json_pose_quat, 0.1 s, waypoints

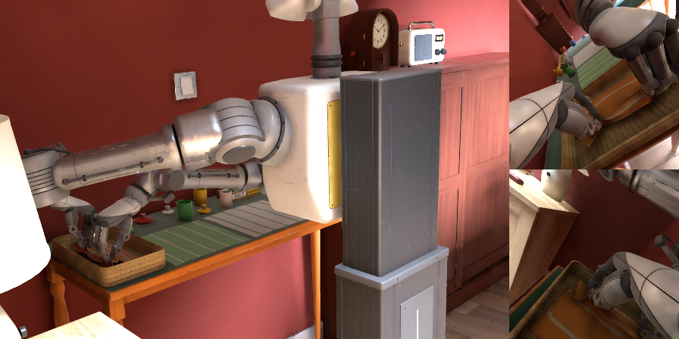R 484 322 45, 0 23 -97, 1 97 23, 0, tips 19 50 132, 25 62 134, 5 54 134, -12 56 131. L 625 324 44, 0 0 -100, 0 100 0, 0, tips 18 -48 133, 24 -62 134, 3 -50 134, -11 -52 131. Base. Camera -801 976 596, 73 -64 -24, -67 -74 -4
{"right": {"position": [0.484, 0.322, 0.045], "rotation": [0.000, -0.004, -0.993, -0.114], "gripper": 0.000, "thumb": [0.019, 0.050, 0.132], "index": [0.025, 0.062, 0.134], "middle": [0.005, 0.054, 0.134], "ring": [-0.012, 0.056, 0.131]}, "left": {"position": [0.625, 0.324, 0.044], "rotation": [0.002, 0.000, 1.000, 0.001], "gripper": 0.000, "thumb": [0.018, -0.048, 0.133], "index": [0.024, -0.062, 0.134], "middle": [0.003, -0.050, 0.134], "ring": [-0.011, -0.052, 0.131]}, "base": [0.000, 0.000, 0.000]}

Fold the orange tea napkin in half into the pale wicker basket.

{"right": {"position": [0.484, 0.325, 0.036], "rotation": [0.000, -0.004, -0.989, -0.150], "thumb": [0.021, 0.078, 0.116], "index": [0.022, 0.049, 0.128], "middle": [0.005, 0.044, 0.129]}, "left": {"position": [0.626, 0.327, 0.036], "rotation": [0.000, 0.001, 1.000, 0.001], "thumb": [0.022, -0.080, 0.116], "index": [0.023, -0.047, 0.128], "middle": [0.005, -0.042, 0.129], "ring": [-0.011, -0.054, 0.132]}, "base": [0.000, 0.001, 0.000]}
